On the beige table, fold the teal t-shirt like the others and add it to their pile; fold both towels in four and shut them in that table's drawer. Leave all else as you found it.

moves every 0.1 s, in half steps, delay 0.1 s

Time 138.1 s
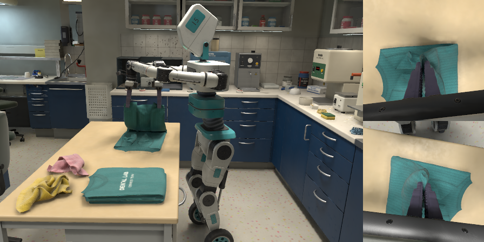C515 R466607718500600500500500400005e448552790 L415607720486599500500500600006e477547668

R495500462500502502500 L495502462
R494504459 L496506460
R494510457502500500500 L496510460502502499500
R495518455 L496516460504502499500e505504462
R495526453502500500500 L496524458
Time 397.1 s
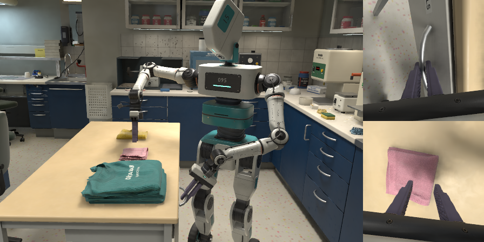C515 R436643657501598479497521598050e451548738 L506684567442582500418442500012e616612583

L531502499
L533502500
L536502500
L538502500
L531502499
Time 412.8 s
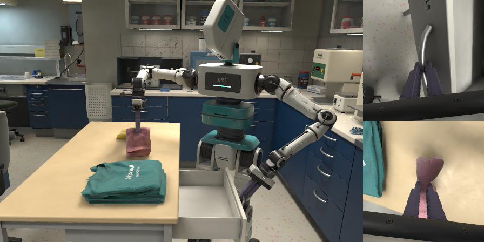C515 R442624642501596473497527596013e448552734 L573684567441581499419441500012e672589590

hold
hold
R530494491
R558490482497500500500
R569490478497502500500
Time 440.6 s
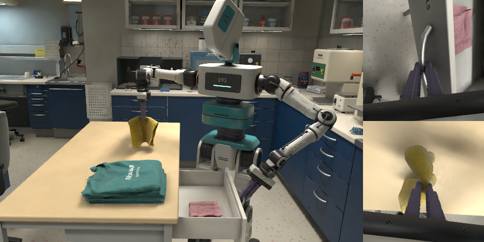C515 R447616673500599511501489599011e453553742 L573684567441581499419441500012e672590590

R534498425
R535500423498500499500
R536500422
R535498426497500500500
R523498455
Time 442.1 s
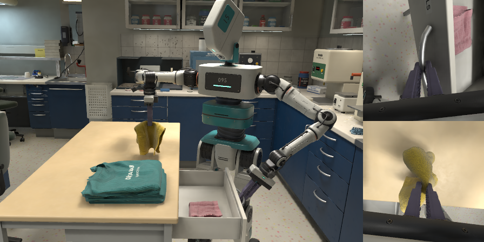C515 R459615648500600509501491600011e440556714 L573684567441581499419441500012e672590590

hold
hold
hold
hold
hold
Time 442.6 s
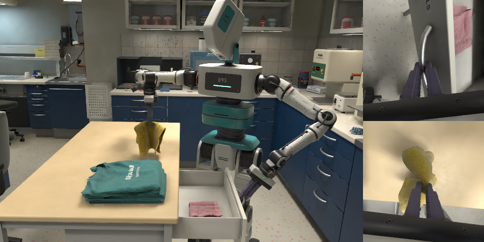C515 R459615648500600509501491600011e440556714 L573684567441581499419441500012e672590590

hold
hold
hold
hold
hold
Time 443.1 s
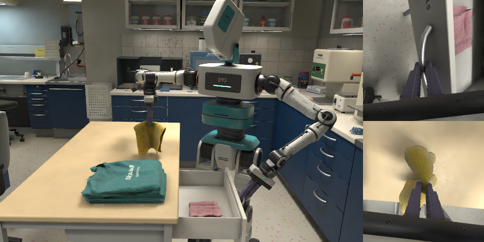C515 R459615648500600509501491600011e440556714 L573684567441581499419441500012e672590590

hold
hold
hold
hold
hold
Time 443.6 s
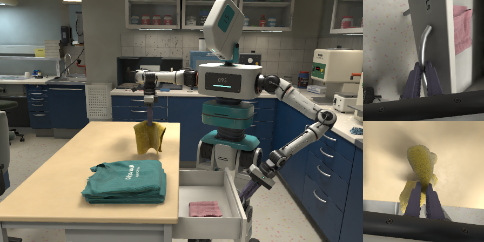C515 R459615648500600509501491600011e440556714 L573684567441581499419441500012e672590590

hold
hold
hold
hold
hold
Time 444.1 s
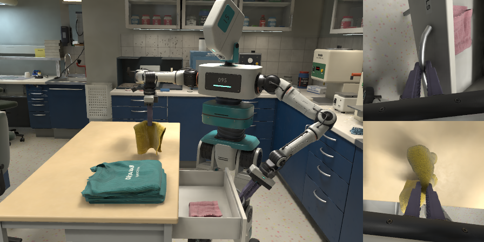C515 R459615648500600509501491600011e440556714 L573684567441581499419441500012e672590590

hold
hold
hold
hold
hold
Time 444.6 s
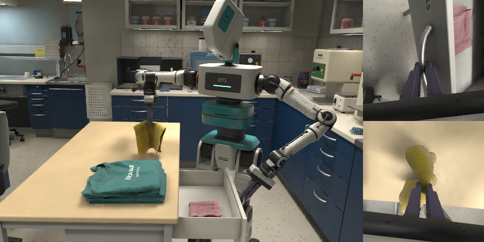C515 R459615648500600509501491600011e440556714 L573684567441581499419441500012e672590590

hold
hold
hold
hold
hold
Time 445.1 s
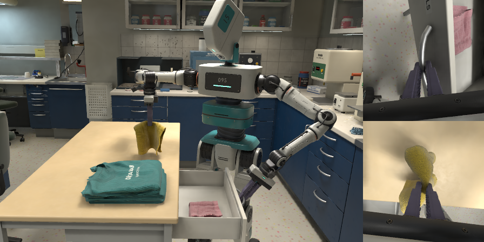C515 R459615648500600509501491600011e440556714 L573684567441581499419441500012e672590590

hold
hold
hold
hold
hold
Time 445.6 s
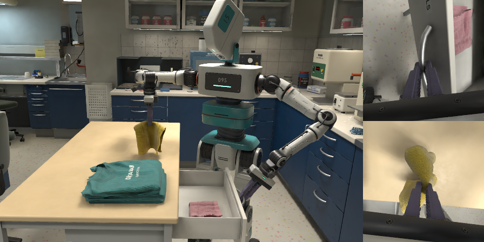C515 R459615648500600509501491600011e440556714 L573684567441581499419441500012e672590590

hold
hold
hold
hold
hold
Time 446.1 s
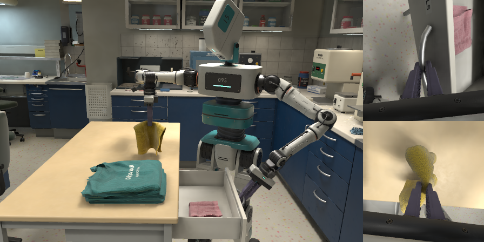C515 R459615648500600509501491600011e440556714 L573684567441581499419441500012e672590590

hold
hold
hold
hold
R532496495503498500500e493494479
R564492489506498499500e490496454
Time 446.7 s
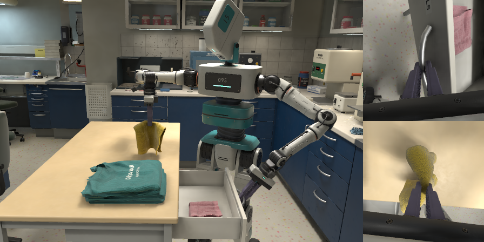C515 R459615648500600509501491600011e440556714 L573684567441581499419441500012e672590590

R575490485506496499500e490496439
R575492488506496499500
R573496491506496499500
R571496490506496499500
R571498490507496498500
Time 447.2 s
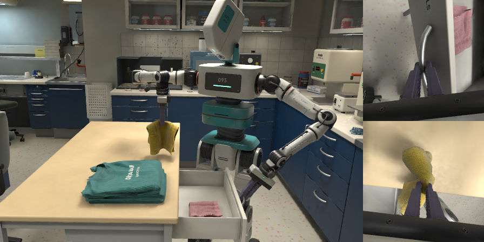C515 R478614645499599514497486599011e438556698 L573684567441581499419441500012e672590590

R571498490508496499500
R570500492508496499500
R570500492506496499500e515486423
R573502494506498499500e521474425
R576504494506500499500e526484421
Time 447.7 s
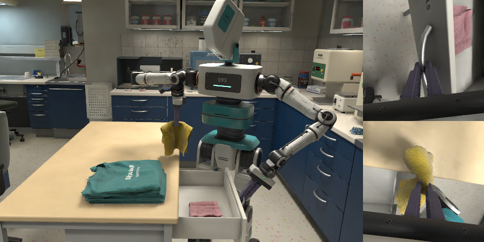C515 R497613643498598521494479598011e441555676 L573684567441581499419441500012e672589590

R581506495507500498500e533496419
R579510496507500498500
R576514497507500501500
R570516499507500501500
R554518499507500498500
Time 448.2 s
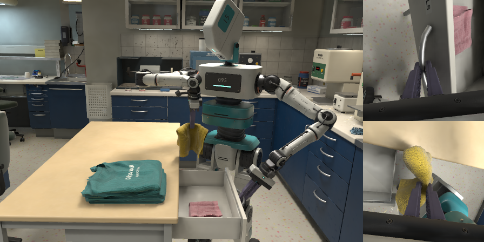C515 R518616642498596527494473596011e451553653 L573684567441581499419441500012e672590590

R537522498507500498500
R522532497
R512540497
R505552497
R504560495
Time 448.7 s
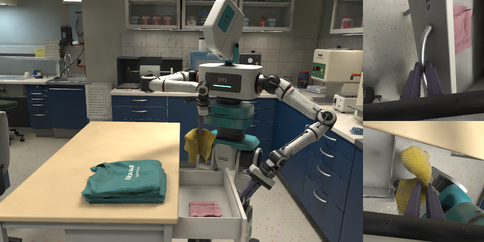C515 R528624641498595531494469595011e458558644 L573684567441581499419441500012e672590590

R503566492
R502566491
R503558492
R503548492
R504540488
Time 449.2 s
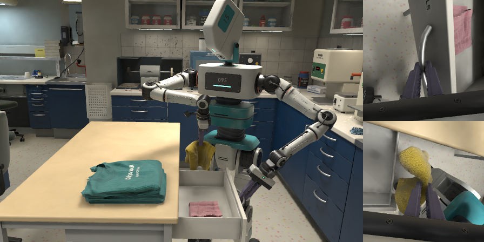C515 R529641639498595531493469595011e460568644 L573684567441581499419441500012e672589590

R504532482
R503528477
R502526471
R500524464
R500522462
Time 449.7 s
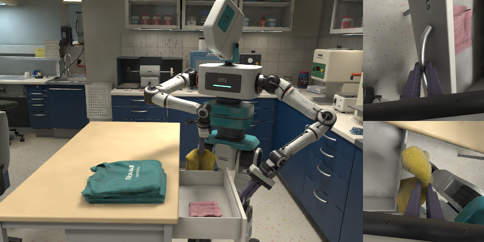C515 R529650634498595531493469595011e463573642 L573684567441581499419441500012e672590590

R499518456
R500516452
R500510449
R498506450
R498502468
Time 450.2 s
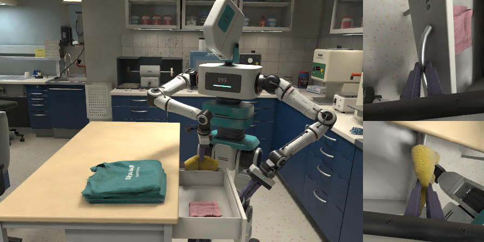C515 R529655621498595531493469595011e468575638 L573684567441581499419441500012e672590590

hold
hold
hold
hold
hold
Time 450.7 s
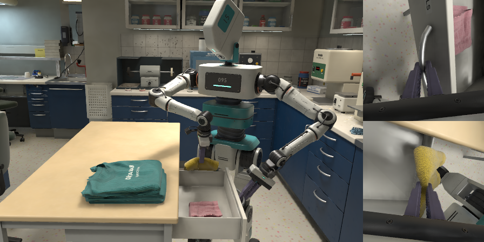C515 R529656617498595531493469595011e469574637 L573684567441581499419441500012e672590590

hold
hold
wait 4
R501510486497502500500
R501522470
R502526466497502500500
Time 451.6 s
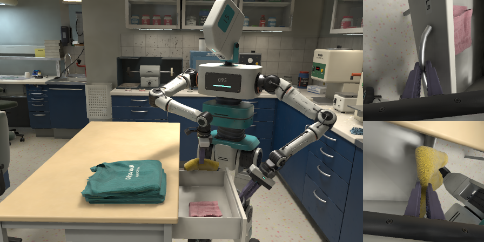C515 R529658614498595530494470595011e471576636 L573684567441581499419441500012e672590590

R502524466494502501500
R500524464494504501500
R500526464494504501500
R500526467494502501500
R500526467496502499500
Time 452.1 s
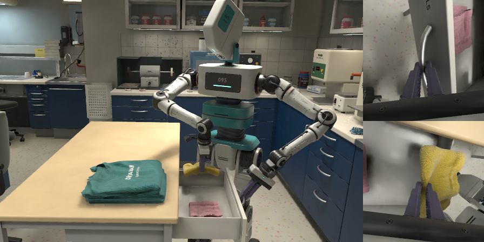C515 R529664606499596527497473596011e474578635 L573684567441581499419441500012e672589590

R500526467496502499500
R500526467494502501500
R502528468494502501500
R499528469496502499500
R499528469496502499500
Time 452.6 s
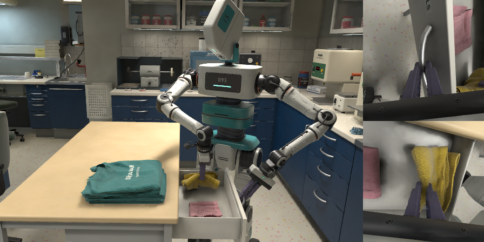C515 R529672597499597524498476597011e480581633 L573684567441581499419441500012e672590590

R502528468
R502528468496502502500
R499526472494504501500
R500516484
hold
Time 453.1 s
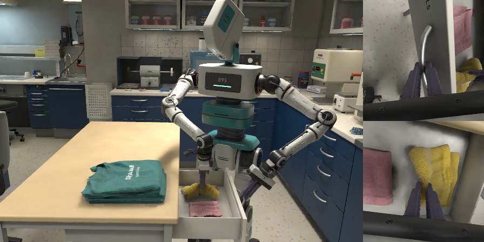C515 R529679589500598521501479598011e486585631 L573684567441581499419441500012e672590590

R501500498
hold
hold
R503510500504500501500
R503518502507500501500
R503522502507500501500
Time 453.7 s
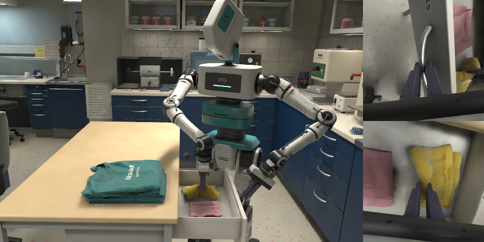C515 R529681589500597522501478597011e488586631 L573684567441581499419441500012e672589590

R503522502507500501500
R502520501507500501500
R502520501507500501500
R503518502506500499500
R503516502506500499500
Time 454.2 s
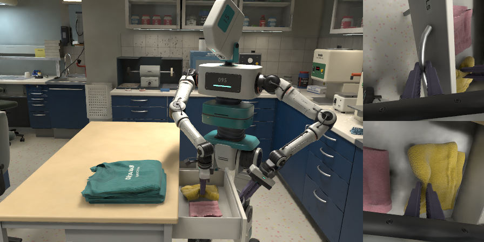C515 R530687589500596529501471596011e497590630 L573684567441581499419441500012e672589590

R502510501
hold
hold
hold
R500498497500500500510
R500496497500500500523
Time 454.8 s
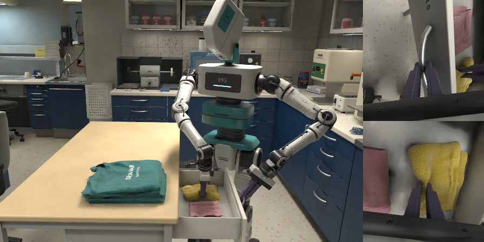C515 R530688590500595531501469595011e500591629 L573684567441581499419441500012e672589590

R500496497
R500496497497500500528
R500496497
R498496496496500499505
R499496494496500499500
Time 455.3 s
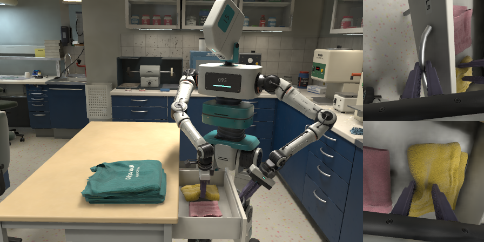C515 R530687589500596528500472596044e498590629 L573684567441581499419441500012e672589590

R501494493494500501500
R502484491492500501500
R501474488490500500500
R498464486490500500500
R501458488490500500503
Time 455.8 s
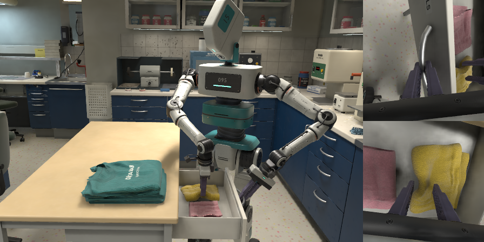C515 R530683586500598521500479598044e493588630 L573684567441581499419441500012e672589590

R499456494490500500500
R499456502492500501500
R497454508493500499500
R496452512493500499500
R493450515492500501500
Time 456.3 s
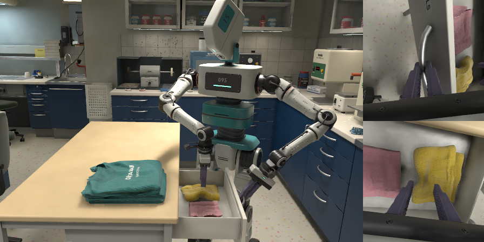C515 R529669587500599511500489599047e480579631 L573684567441581499419441500012e672589590

R492448519492500501500
R490446525493500499500
R491448528493500499500
R495468519
hold
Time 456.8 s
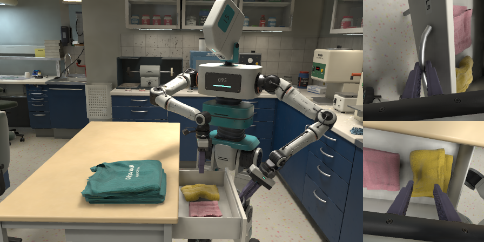C515 R527656592500600503500497600047e471572635 L573684567441581499419441500012e672589590

hold
hold
hold
hold
R484514520498498503495
R468528538495496506492
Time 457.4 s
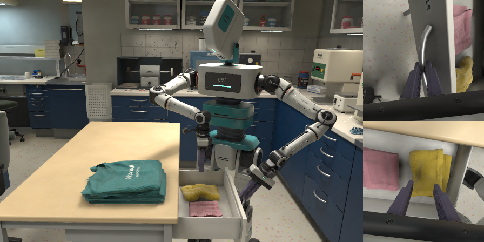C515 R527656593500600504500496600047e470572635 L573684567441581499419441500012e672589590

R461534543494494508500e469502527
R465534538493494509496
R471534533493494509500
R474534530494496508496
R478534521494496508500
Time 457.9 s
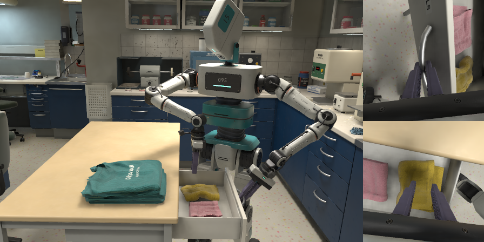C515 R518664603492600498495502600036e463573642 L573684567441581499419441500012e672589590

R482534514495496509500
R485536509498496506500
R488536506
R489536504
R492538501
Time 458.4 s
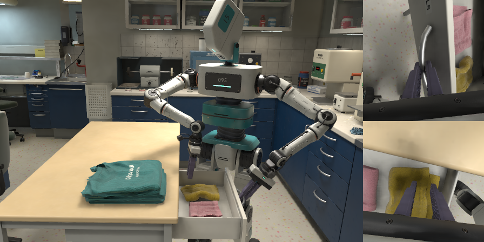C515 R513674607487599494492505600032e462578645 L573684567441581499419441500012e672589590

R494538501e504512501
R497536500
R498520499
hold
R500500500
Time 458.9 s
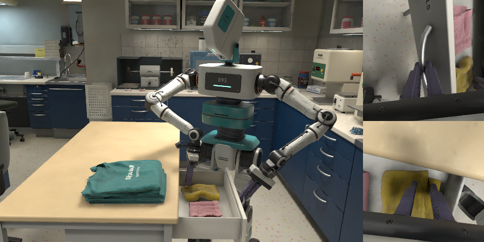C515 R511683607487599494492505600032e463582645 L573684567441581499419441500012e672589590

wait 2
R500504500
R499510502
R499512502
R499510502
R499510502
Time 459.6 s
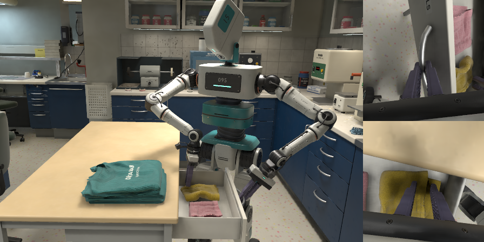C515 R511685607487599494492505600032e464583646 L573684567441581499419441500012e672589590

R499512502
R500512500
R500510500
R497510500500502500500
R497510500
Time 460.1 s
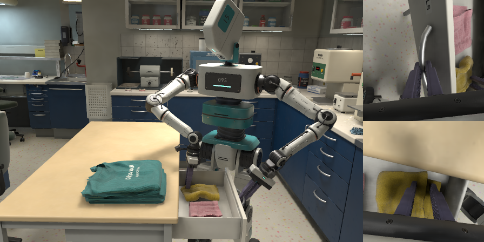C515 R511688608487599494492505600032e464585646 L573684567441581499419441500012e672589590

R499510502
R499510502
R499512502
hold
hold
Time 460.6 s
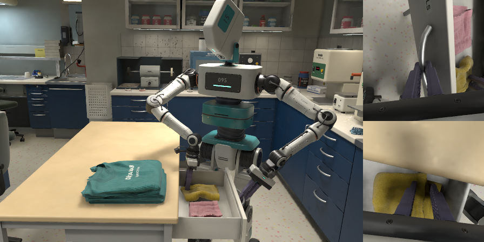C515 R510691608487599494493505600032e465586647 L573684567441581499419441500012e672589590

R498502499499500502496
R500502497500500500490
R500502497500500500490
R500502497500500500497
hold
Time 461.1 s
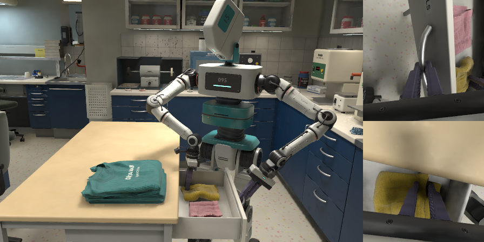C515 R510691607487599493493506600022e465586647 L573684567441581499419441500012e672590590

R500502497500500500494
hold
R501502498500500500497
R501502496
R500502497502500501494
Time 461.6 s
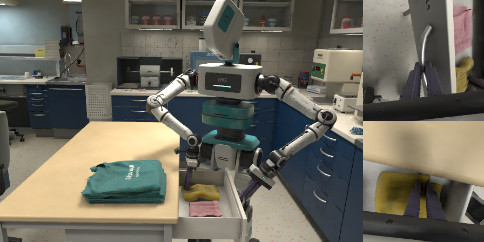C515 R510691607487599493493506600012e465586647 L573684567441581499419441500012e672590590

R501502498502500501494
hold
hold
hold
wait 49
R502490501
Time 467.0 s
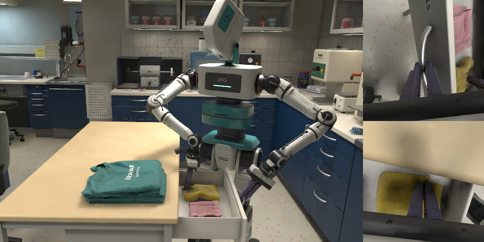C515 R510691606486599494493505600005e465586646 L573684567441581499419441500012e672590590

R502480504501502498500
R502478504
R503482505500502500500
R507488508497504500500
R507492511496506499500
